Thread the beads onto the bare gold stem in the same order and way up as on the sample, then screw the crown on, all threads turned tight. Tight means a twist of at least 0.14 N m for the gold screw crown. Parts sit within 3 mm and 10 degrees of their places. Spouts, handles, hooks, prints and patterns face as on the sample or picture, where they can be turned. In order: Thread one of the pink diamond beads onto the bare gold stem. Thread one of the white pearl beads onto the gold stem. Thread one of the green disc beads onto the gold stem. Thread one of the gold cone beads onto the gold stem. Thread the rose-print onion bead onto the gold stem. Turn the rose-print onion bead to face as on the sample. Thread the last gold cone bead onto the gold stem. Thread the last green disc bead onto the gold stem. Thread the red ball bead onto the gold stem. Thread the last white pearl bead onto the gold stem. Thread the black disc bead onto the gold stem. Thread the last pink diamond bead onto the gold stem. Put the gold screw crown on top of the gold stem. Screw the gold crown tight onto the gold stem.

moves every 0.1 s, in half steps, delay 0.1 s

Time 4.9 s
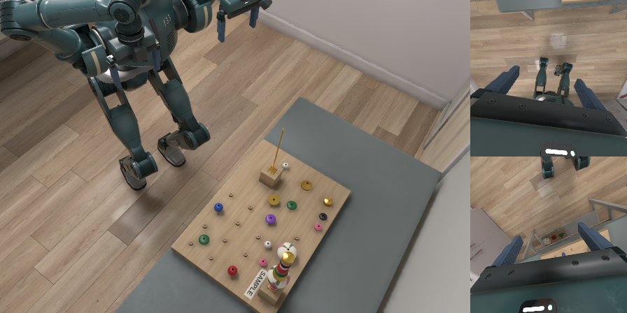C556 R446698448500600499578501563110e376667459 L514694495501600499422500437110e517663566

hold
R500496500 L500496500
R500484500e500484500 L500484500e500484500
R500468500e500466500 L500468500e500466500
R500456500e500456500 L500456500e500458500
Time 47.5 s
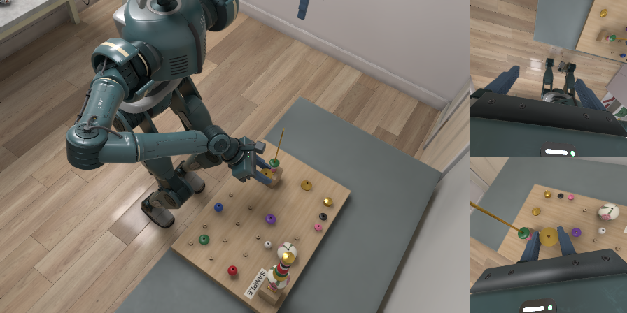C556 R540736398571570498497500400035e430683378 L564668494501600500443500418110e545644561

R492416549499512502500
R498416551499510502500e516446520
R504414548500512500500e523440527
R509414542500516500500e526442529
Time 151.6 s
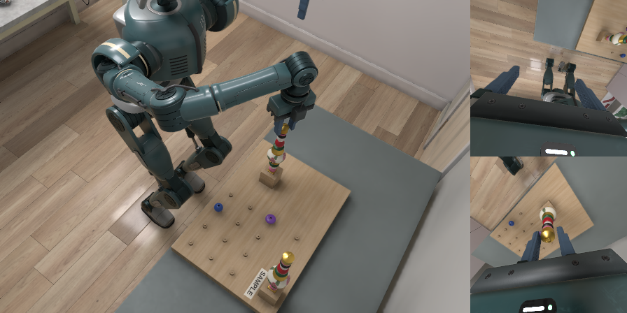C556 R547707414500600500584500554033e476673397 L564668494501600500443500418110e545644561

R500500500500400500500
R500500500500436500500
hold
hold
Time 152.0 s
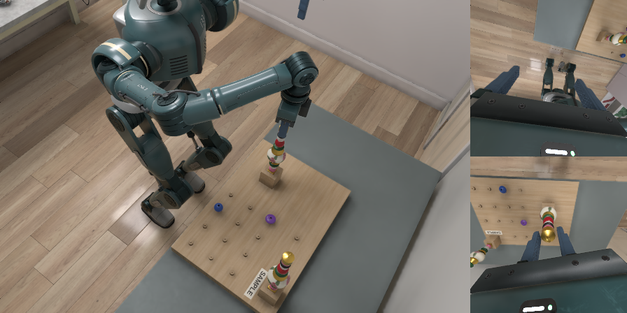C556 R547707414500600500531500595033e477675397 L565668494501600500443500418110e545644561

R500500500500500500467
hold
hold
hold
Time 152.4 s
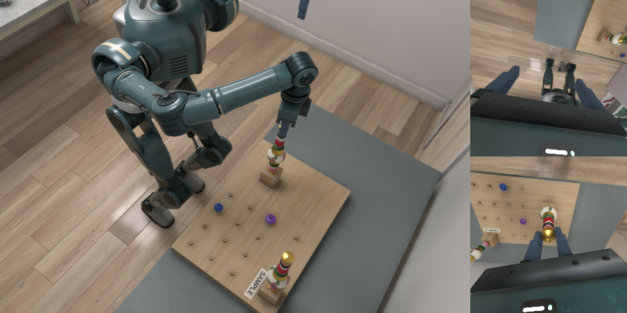C556 R547707414500600500529500596026e477676397 L565668494501600500443500418110e545644561

R500500500500508500500e497494501
R500500500500542500500e496490502
R500500500500576500500
R500500500500592500500
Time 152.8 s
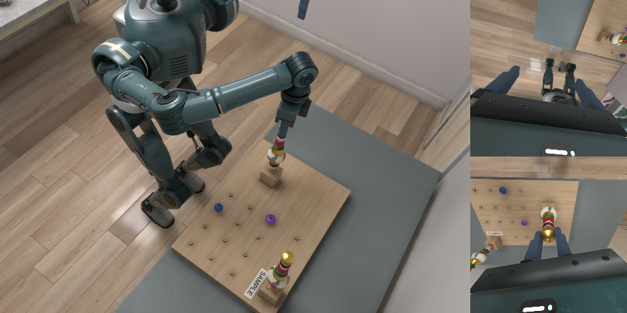C556 R547707414500600500542500591025e477674397 L564668494501600500443500418110e545644561

R500500500502596501500
R500500500502596501500
R501500503500596500500e495486504
R501500503500598500500
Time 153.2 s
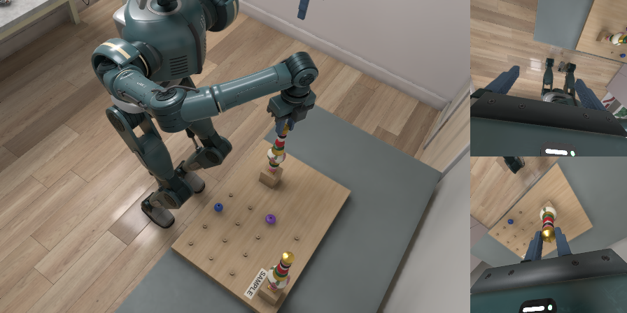C556 R547707414500600500591500541025e476673397 L564668494501600500443500418110e545644561

R499500502502598501500
R500500500503596499500
R500500500503596499500
R502500501503596499500e494484506
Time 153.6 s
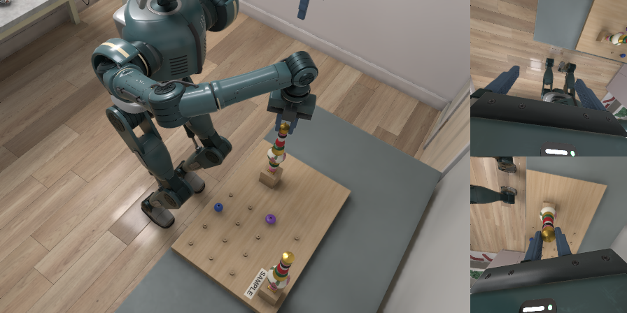C556 R546707414500600499595500469025e475670398 L565668494501600500443500418110e545644561

R501500503502590501500
R501500503500556500500
hold
R502500501503502499500
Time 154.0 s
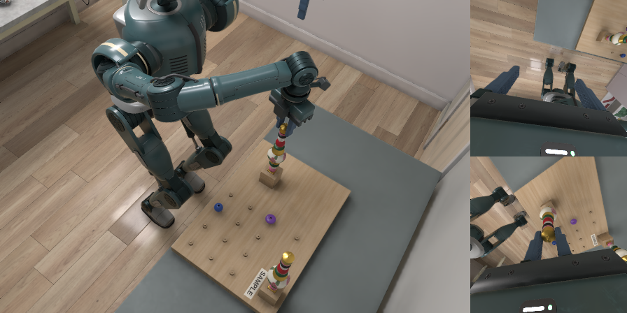C556 R546707414500600499561499421025e475667399 L565668494501600500443500418110e545644561

hold
hold
R500500500503546499500
R500500500503590499500
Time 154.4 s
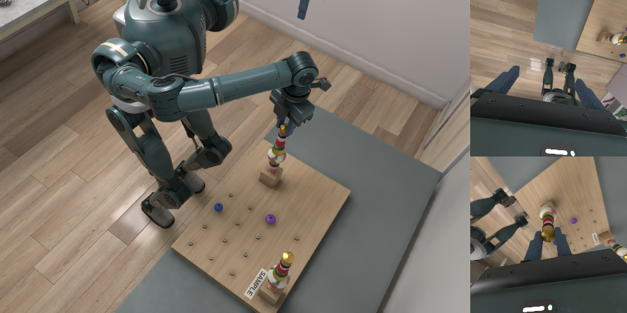C556 R547707414499600499561500421025e475667400 L565668494501600500443500418110e545644561

R501500503501604498500
R501500503501604498500
R502500501503606499500e495482508
R502500501503606499500
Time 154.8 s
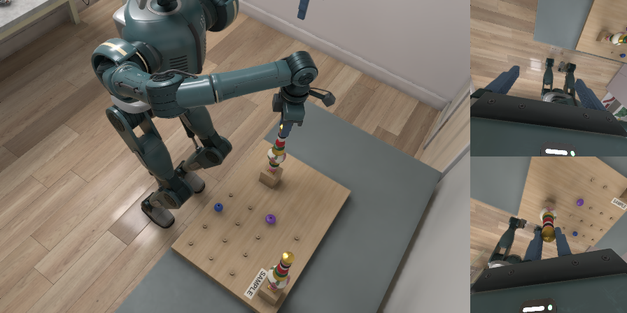C556 R546707414500600499494499400025e474665401 L564668494501600500443500418110e545644561

R502500501501606498500
R502500501501608498500
R502500501501610498500
R502500501501610498500
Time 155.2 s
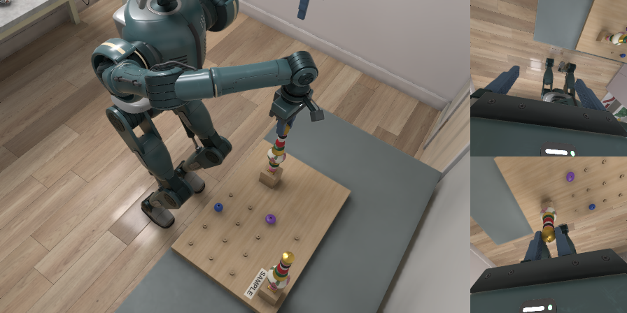C556 R546707414499600499425499434025e473661403 L564668494501600500443500418110e545644561

R503500499501610498500e492480512
R501500498501610498500
R501500498501610498500
R501500498498610499500
